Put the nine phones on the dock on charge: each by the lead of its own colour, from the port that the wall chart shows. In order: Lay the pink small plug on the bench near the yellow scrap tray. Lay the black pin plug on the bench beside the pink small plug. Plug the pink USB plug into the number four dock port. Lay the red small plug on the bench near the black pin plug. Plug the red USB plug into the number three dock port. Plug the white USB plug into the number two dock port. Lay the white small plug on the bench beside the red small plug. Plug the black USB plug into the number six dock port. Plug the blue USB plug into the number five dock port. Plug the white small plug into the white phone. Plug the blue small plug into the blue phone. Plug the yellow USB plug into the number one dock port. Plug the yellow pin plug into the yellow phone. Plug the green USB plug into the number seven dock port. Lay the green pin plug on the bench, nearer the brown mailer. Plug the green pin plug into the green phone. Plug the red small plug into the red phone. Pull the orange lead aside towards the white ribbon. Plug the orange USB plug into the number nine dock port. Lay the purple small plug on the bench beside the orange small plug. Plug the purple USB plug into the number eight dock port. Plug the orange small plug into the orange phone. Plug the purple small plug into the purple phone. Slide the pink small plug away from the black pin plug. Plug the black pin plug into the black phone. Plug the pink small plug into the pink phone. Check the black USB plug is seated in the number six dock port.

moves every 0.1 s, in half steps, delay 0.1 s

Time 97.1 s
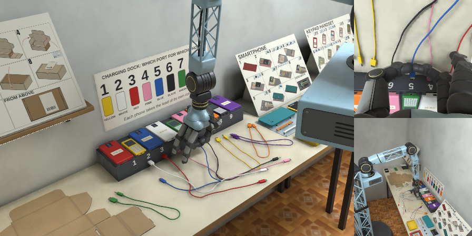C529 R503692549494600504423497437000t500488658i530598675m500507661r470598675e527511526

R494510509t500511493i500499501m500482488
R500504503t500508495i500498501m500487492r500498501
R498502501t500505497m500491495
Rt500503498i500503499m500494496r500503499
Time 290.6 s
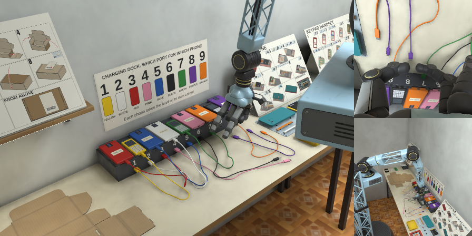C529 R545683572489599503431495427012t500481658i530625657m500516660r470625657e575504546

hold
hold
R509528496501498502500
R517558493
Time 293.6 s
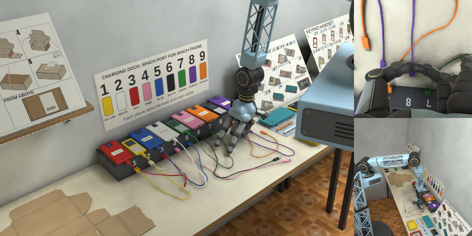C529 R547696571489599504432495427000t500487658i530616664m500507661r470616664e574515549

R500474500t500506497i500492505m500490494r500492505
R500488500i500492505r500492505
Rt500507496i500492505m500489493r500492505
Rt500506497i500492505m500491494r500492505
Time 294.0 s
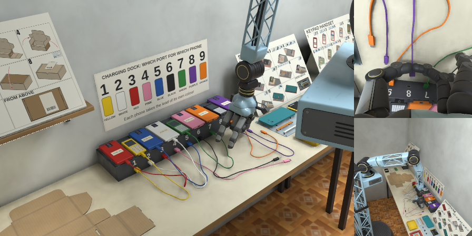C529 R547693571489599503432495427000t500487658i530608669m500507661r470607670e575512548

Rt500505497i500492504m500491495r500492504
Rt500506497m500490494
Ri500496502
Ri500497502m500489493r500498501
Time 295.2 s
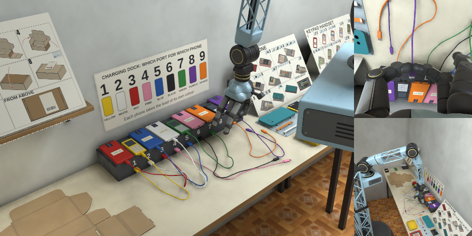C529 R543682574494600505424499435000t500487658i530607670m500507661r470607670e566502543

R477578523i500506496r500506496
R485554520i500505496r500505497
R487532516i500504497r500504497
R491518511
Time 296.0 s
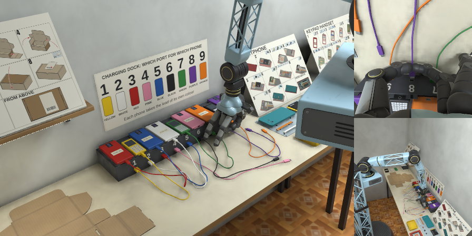C529 R538695580495600505423500436000t500487658i530614665m500507661r470615665e562517546

R500500500i500499501r500499501
hold
Ri500501499r500501499
Ri500502498
Rr500501499
R498500504r500501499
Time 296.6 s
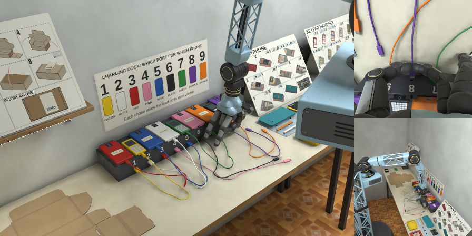C529 R538695580495600505424500436000t500487658i530614665m500507661r470614665e563517546

R491502511503502500500i500502499
R489502515504504502500
R487504516
R488508514
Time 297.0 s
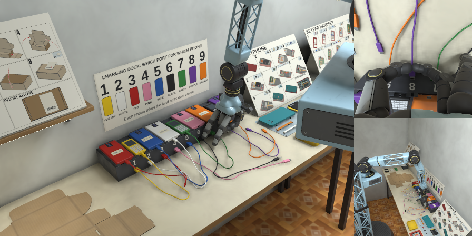C529 R537695582494600507423500436000t500487658i530616664m500507661r470616664e563518546

R487506509
R487502509
R488502511t500504498i500499501m500493496
R490502510t500505497i500498501m500492495r500496503
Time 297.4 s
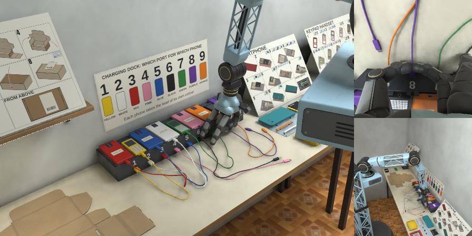C529 R535696584493600506423499436000t500487658i530616664m500507661r470618662e564519547

hold
Rt500506497i500498501m500491495r500495504
Ri500497502m500490494
hold
Rt500507496i500496503m500488493r500493505
hold
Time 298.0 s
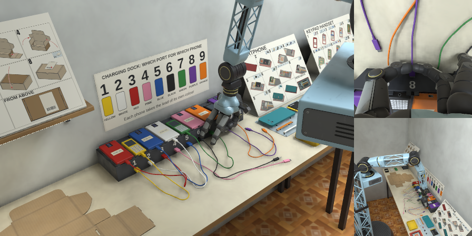C529 R535696584493600506423498436000t500487658i530612667m500507661r470618662e564520547

R489502508498500501500t500508495i500496502m500487492r500492506e497504500
R485502510491496509500e542514514
R484502512488494514500t500509495i500497502m500486491r500492505e576526524
R484500512489496513500t500510494i500498502m500485490r500492505e562522518
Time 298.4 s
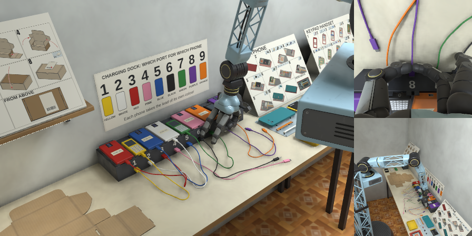C529 R535696584488599501424492435000t500487658i530607669m500507661r470613666e570521549

Ri500497502r500493504
R483500510i500497502m500484489r500495503
Rt500511494i500497501m500483489r500495503
Rt500512493i500497501m500483488r500496503
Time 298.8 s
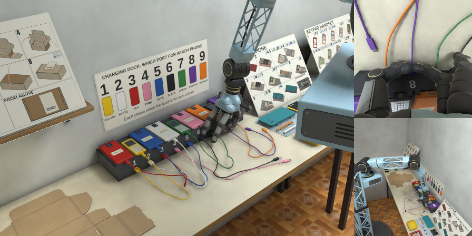C529 R534696584484599498425486435000t500487658i530604672m500507661r470606670e578523551

Ri500497501m500482488r500495503
Ri500497501m500481487
R492500506t500510494i500502499m500485490r500500499
R498500501500500500500t500503497i500511494m500496495r500506497
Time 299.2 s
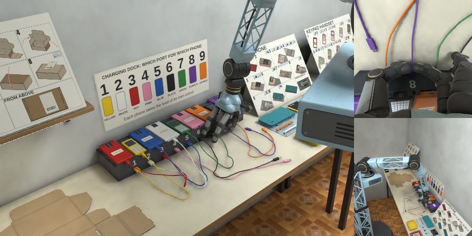C529 R534696584484599498425486435000t500487658i530601673m500507661r470602672e578523551

R500498497499502498500t500496500i500521486m500507499r500518488
R502498496t500494500i500519487m500510499r500513491
R504494492t500493501m500511501r500517487
R509488489i500506495m500506501r500510492
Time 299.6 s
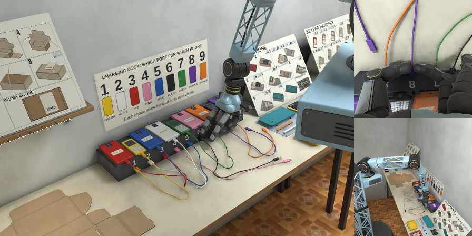C529 R534696584484599498425487436007t500484658i530621660m500513659r470617663e578523551

R516464481t500498500m500502501r500506495
R521434475
R527408479500502500500t500501500m500499500r500501499
R535402487502506499500r500504497
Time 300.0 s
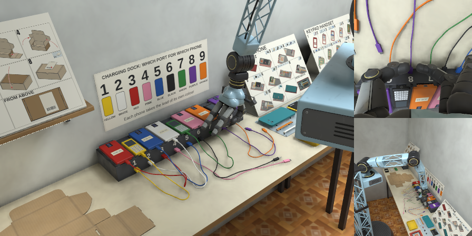C529 R538686579484599498425487436014t500481658i530624657m500517660r470622659e580514550

R566428492503510498500
R601470490502516496500r500502498
R621496487504522495500
R626502487505522494500
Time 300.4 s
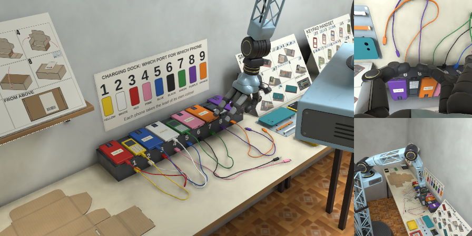C529 R555674577486599502418490443012t500481658i530624657m500517660r470625656e588497545

R613520486504518495500
R598550487502514496500
R569564493502508496500
R535556497500504497500
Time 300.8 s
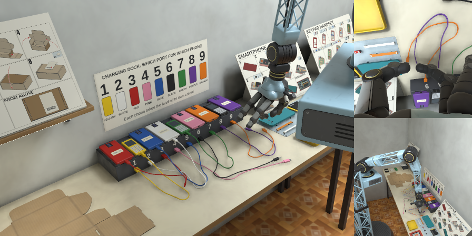C529 R578681574490599507412494454012t500481658i530624657m500516660r470625656e598498546

R513538498
R506520498
R503508500
hold
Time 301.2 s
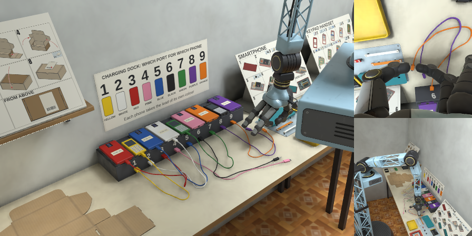C529 R582688574491599507411495455012t500481658i530624657m500516660r470625656e599506549

hold
hold
R495500503500516500500t500499500m500501500
R491502509500532500500t500496500m500504500
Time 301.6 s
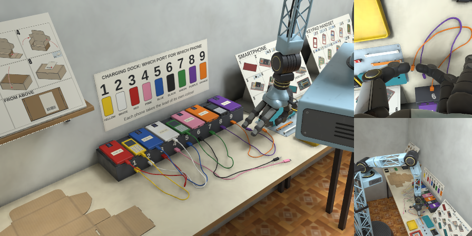C529 R581688574491599507410495456012t500481658i530624657m500516660r470625656e599506549

R486502512502548499500t500492500m500507500
R485502513502558499500m500507500
R482502516499562498500
R484504516499562498500
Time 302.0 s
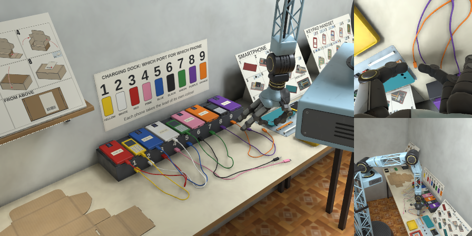C529 R578689578495599510400495499026t500474658i530624657m500524660r470625656e587507549

R483504514500562497500
R485506513502558499500
R487522509502536499500
R496540505500514500500
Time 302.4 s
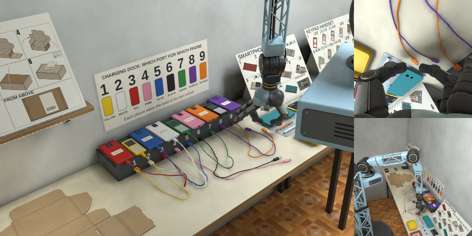C529 R575690580500599511407496537028t500474658i530624657m500524660r470625656e578508548

R500544503500504500500
R502538499
R499530498
R500522500
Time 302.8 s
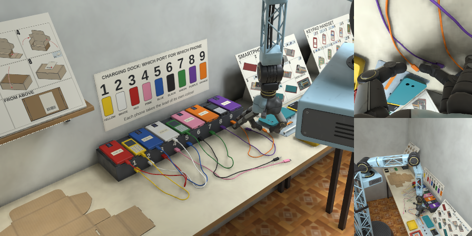C529 R575699580501599511408496540028t500474658i530624657m500524660r470625656e575517549

R500516500
R500508500
R500506500
hold
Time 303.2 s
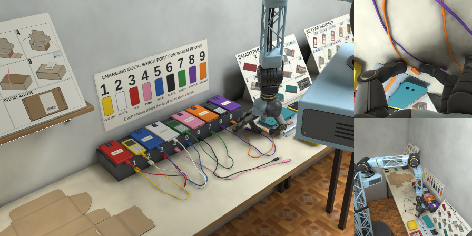C529 R575701581501599511408497540028t500474657i530624657m500525660r470625656e575520550

hold
R501504502t500503501m500497500
R501502502t500505501m500495500
hold
Rm500495500
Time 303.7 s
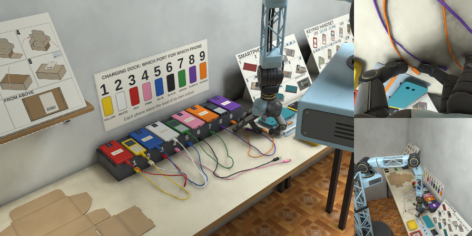C529 R575701581501599511408497540021t500477657i530624657m500521660r470625656e575520550

Rt500502501m500495500
Rt500502501m500495500
Rt500503501m500495500
Rm500495500
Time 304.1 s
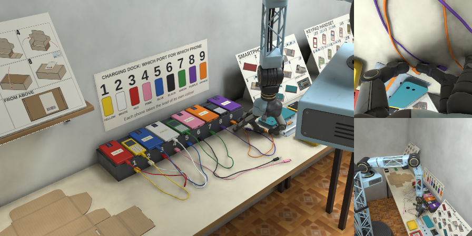C529 R576701581501599511408497540013t500479657i530624657m500516660r470625656e575520550

Rt500503500m500495500
Rt500504500m500495500
Rm500495500
Rt500504501m500495500
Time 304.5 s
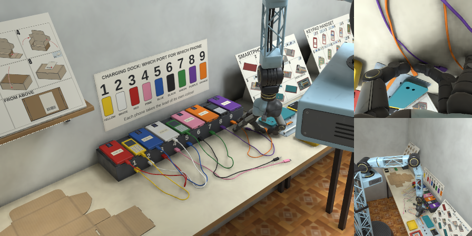C529 R575701581501599511408497540003t500483657i530624657m500509660r470625656e575520550

R500502500t500504501m500495500
Rt500504501m500495500
Rt500504500m500501500
R500502500t500504500m500501500
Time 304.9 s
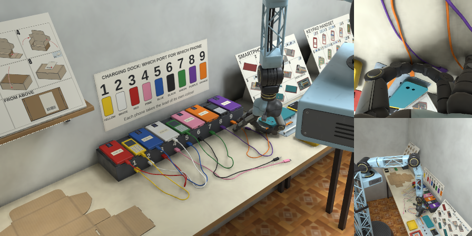C529 R575701581501599511408496540000t500487658i530624657m500507660r470625656e576519550

R500494500t500502499i500499501m500495497r500498501
R498482501t500506496i500494505m500486492r500494505
R498468501t500510493i500493506m500480487r500493506
R500460500t500507495i500492506m500485491r500492506
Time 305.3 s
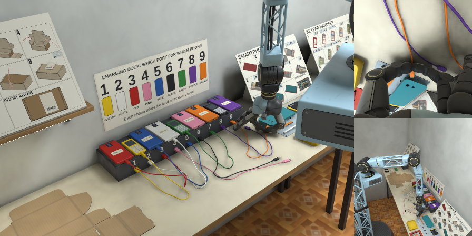C529 R575699581501599511408496540000t500487658i530621660m500507660r470621659e576518550

R502464499t500505497i500492506m500489494r500492506
R500474500i500492506r500492506
R500488500t500503498i500492505m500493496r500492505
Ri500492505m500494497r500492505
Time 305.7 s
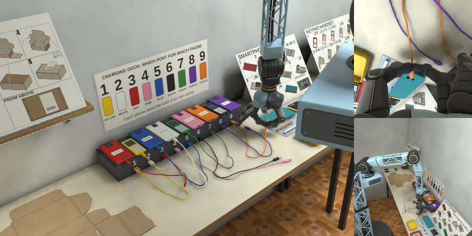C529 R575692581501599511408496540000t500487658i530612667m500506660r470612667e576511548

Ri500496503r500496503
Ri500501500r500500501
Rt500503498r500502499
Ri500502498r500502498
R500494500500498500500r500502498
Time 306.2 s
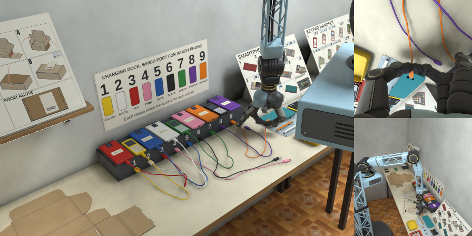C529 R575692581501599511408496540000t500487658i530608669m500506661r470608670e576511548

R494472499497486500500i500502499
R486448500494472499500i500502499
R470436499493456500500r500501499
R456436497493446500500i500501499r500502499e492446479
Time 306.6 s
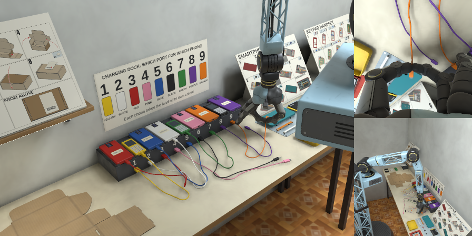C529 R574686581500600509405497530000t500487658i530611668m500506661r470610668e576505547

R441448493492442499500i500502498r500503499e476460480
R429466489493442497500i500503498r500503498
R424482486493440497500i500503498r500502499
R422490480493440497500i500503498r500502498
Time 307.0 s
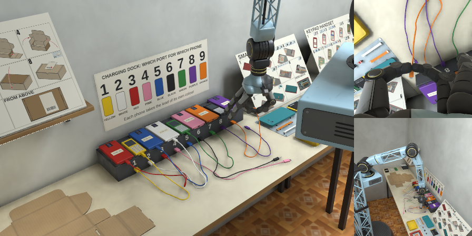C529 R562675579498600504401498487000t500487658i530612667m500506661r470613666e573496542

R421498475495442496500
R418508470496444498500
R411526472498456497500i500501499r500501499
R416540481499470498500r500501499
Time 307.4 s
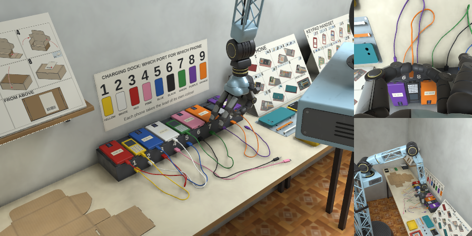C529 R542675573500600498419499442000t500487658i530615665m500506661r470615665e559499540

R433540499499484498500
R459528515
R479516515
R491508509i500499501r500499501
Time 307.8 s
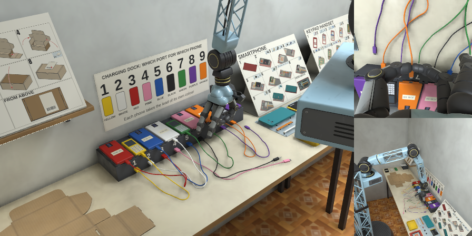C529 R530682574501600498425500433000t500487658i530615664m500506661r470615664e553506539

R495502503i500498502r500497502
R497500502501500502500i500497503r500497503
Ri500497502r500497502
hold
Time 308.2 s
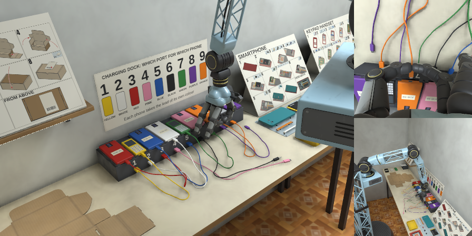C529 R529684575501600498425499434000t500487658i530614666m500506661r470614666e552508540

Rr500498501
Ri500499500
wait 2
R496498505
R491498511501500502500
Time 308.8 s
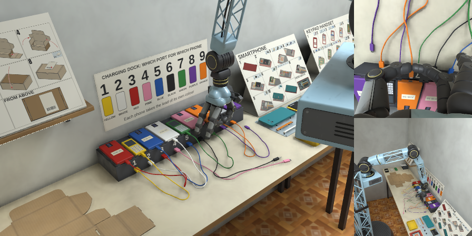C529 R529684575501600498425499434000t500487658i530611667m500506661r470611667e552508540

R491500511
R494504509
R495506506
R493506507i500500501m500493496r500499501
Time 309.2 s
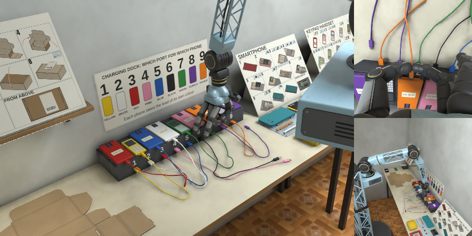C529 R527684577500600499425499434000t500487658i530611667m500506661r470611667e553509540

R491504509m500494497
R490500510
R490496510i500501499r500501499
R491496509r500502498
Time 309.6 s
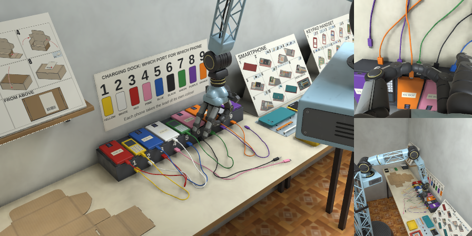C529 R526685578500600498425499434000t500486658i530611668m500506661r470611668e552510541

Ri500503498r500503498
R492498506t500504498i500502499m500493496
Rt500505497m500492495
Ri500499500r500500499
